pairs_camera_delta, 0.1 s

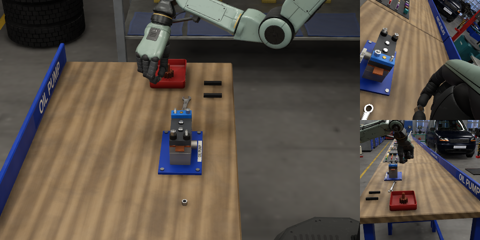R -67 -121 1806, 1 83 56, -45 50 -74, 1, tips 22 40 129, 25 69 131, 8 52 83, -14 50 73. Base. Camera 1859, -2 -83 -56

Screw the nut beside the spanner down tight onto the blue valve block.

position x=+16 y=+24 z=-40 rotation rx=-0.6 ry=-4.4 rz=-3.4 grip=-1 thumb thumb_x=+1 thumb_y=+3 thumb_z=-1 index index_x=+0 index_y=-3 index_z=-1 middle middle_x=+0 middle_y=+0 middle_z=+0 ring ring_x=+0 ring_y=+0 ring_z=+0 | base forward=+0 left=+0 turn_left=+0.0
